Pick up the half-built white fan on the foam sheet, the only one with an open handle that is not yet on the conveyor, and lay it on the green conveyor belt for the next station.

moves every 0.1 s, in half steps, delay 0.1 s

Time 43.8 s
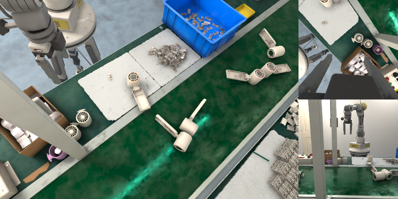C564 R446630334500600500493500400080e425550416

hold
R512504506500506500500
R527512515500516498500
R553524528500526496500
R575536539498534494500
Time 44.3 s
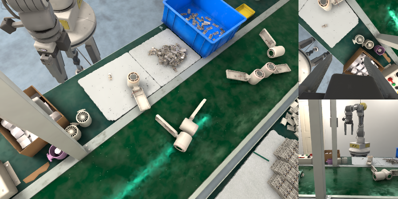C564 R450631336501600500485500401080e426550416

R590544547498538494500
R594548549498540492500
R594554547496542492500
R592556547494544492500
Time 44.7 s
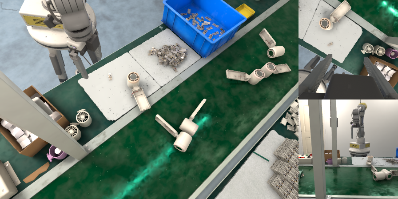C564 R471642347506600497455500411080e431549421

R588562545494546490500
R584566543494546490500
R579574541494546492500
R575580539492544494500
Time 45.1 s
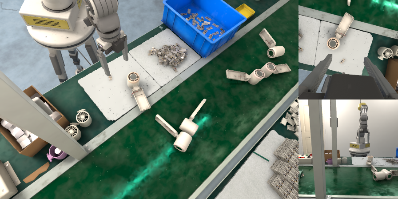C564 R487654356510599491432500427080e437550423

R561582530492542494500
R549582524494538494500
R530568513494534496500
R514550507496530498500
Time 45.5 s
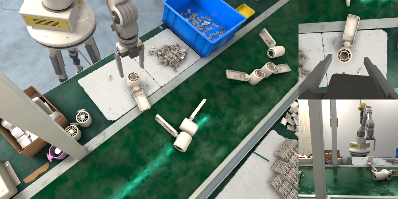C564 R498671362510598484414500450080e449555424

R504528502498520498500
hold
R500502500500502500500
hold
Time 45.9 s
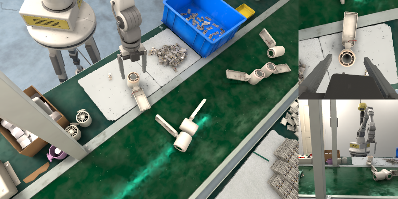C564 R499676362508598481408500460080e454558424

hold
R500514500
R502530502
R502554504
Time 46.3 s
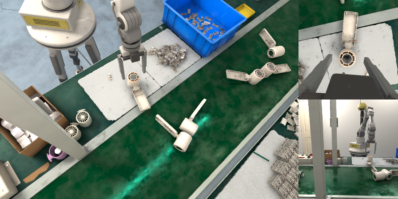C564 R500678362508598481408500461080e455558424

R502568504
R502570502
R500558500500500500488
R500540500
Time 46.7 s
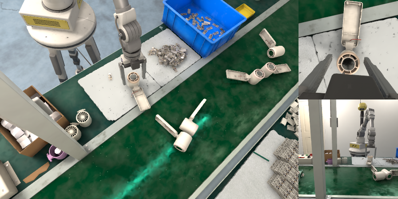C564 R500691363508598481408500461080e461564420

R500526502500500500475
hold
hold
R500498500
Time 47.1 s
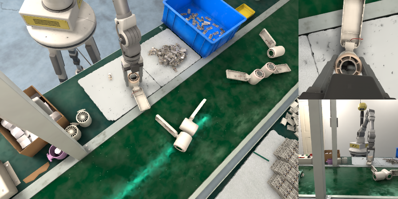C564 R500696363508598481408500461053e463567418

R500496500
R500486500500500500494
R500474500
R500456500
R500444500
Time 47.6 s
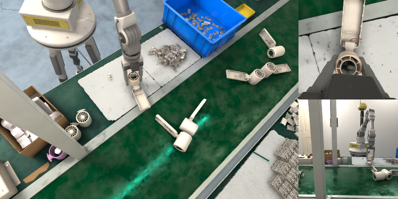C564 R500693363508598481408500461053e462565419

R500450500
R500468498
R500484500
hold
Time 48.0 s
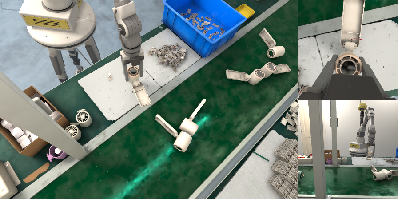C564 R500684363508598481408500461053e458561422

hold
hold
R503500480
R508500456
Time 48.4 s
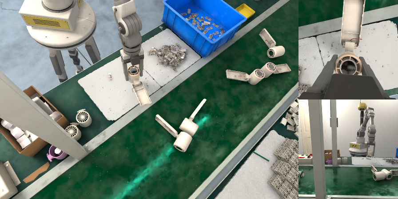C564 R500683363508598481408500461053e458560423

R511500424
R514500400
R514500388
R516500385
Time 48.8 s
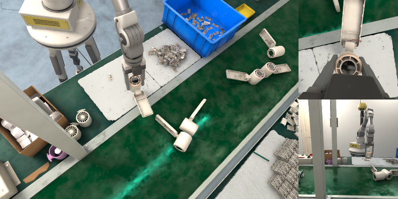C564 R502683346508598481408500461053e460569411

R518500387498500498500
R516500385
R516502385
R516508389
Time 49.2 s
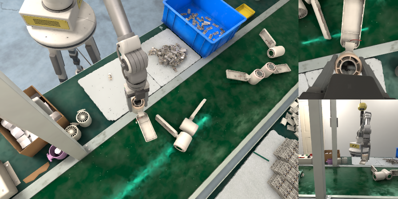C564 R506683325508598481408500461053e462578400

R516522399
R513536412
R510548442
R507552470
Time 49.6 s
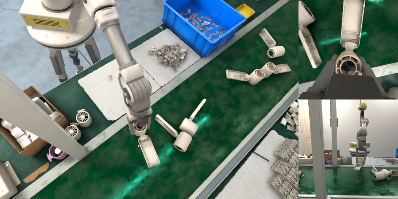C564 R508688304508598482408500461053e463598386

R504542488
R500528496
R500512500
hold
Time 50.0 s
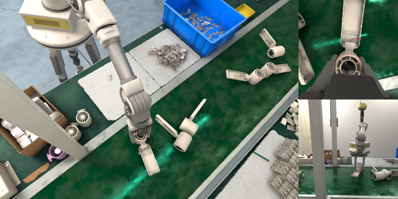C564 R509697300508598481408500461053e463608382

hold
R500504500500500500527
R500500500
R500486500
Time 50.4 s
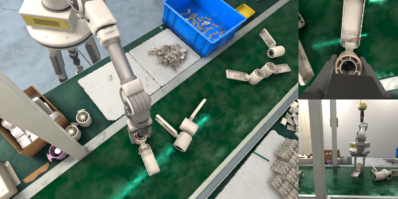C564 R509697300508598481408500461064e463608382

R500464500
R500436502
R498414504
R491402514
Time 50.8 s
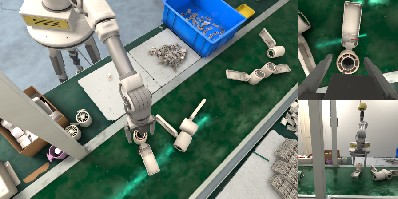C564 R509685300508598480408500461080e462601384

R483406525
R479430529
R481458525
R489482516
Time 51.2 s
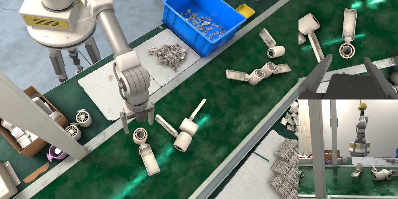C564 R505670305508598480408500461080e459587390

hold
hold
hold
hold
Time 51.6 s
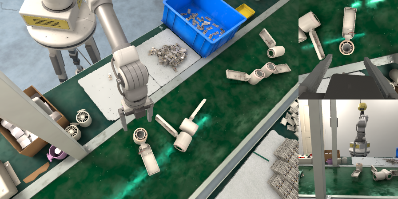C564 R505669306508598481408500461080e459586390

hold
hold
hold
hold
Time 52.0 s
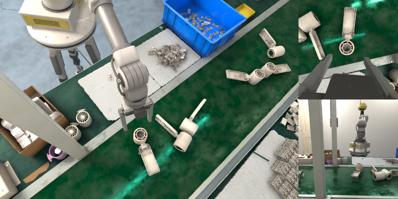C564 R505669306508598481408500461080e459586390

hold
hold
hold
hold
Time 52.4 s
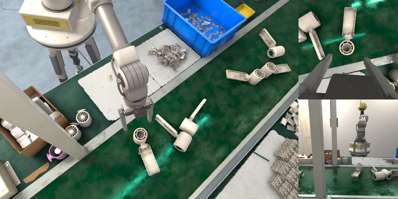C564 R505669306508598481408500461080e459586390

done
